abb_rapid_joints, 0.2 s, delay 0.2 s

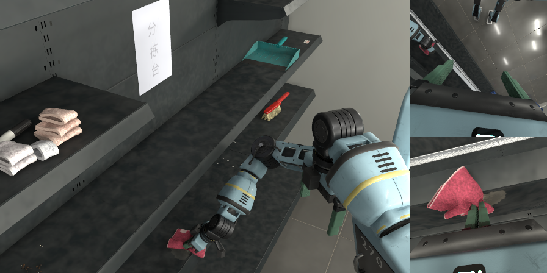R joints 81 62 -103 92 -157 57 -70, 511 -493 774, 49 -43 -76, 67 74 1, 4. L joints 149 6 -77 81 -50 110 -93, 325 -20 1347, 0 0 -100, 0 100 0, 110. Torso joints 470. Camera 734 515 1949, -23 -80 -55, -96 27 1
T_ROB_R: MoveAbsJ [80.8,61.7,-103.4,92.4,-157.3,57.0,-70.4], vmax, fine, tool0;
T_ROB_R: g_MoveTo 4.0;
T_ROB_L: MoveAbsJ [148.7,6.4,-76.7,81.5,-50.2,109.8,-92.8], vmax, fine, tool0;
T_ROB_L: g_MoveTo 110.0;
Set_torso [470.0];

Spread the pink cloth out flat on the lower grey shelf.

T_ROB_R: MoveAbsJ [79.8,66.2,-103.4,92.3,-158.1,52.4,-71.5], vmax, fine, tool0;
T_ROB_R: g_MoveTo 2.8;
T_ROB_L: MoveAbsJ [148.7,6.4,-76.7,81.3,-50.3,109.9,-92.9], vmax, fine, tool0;
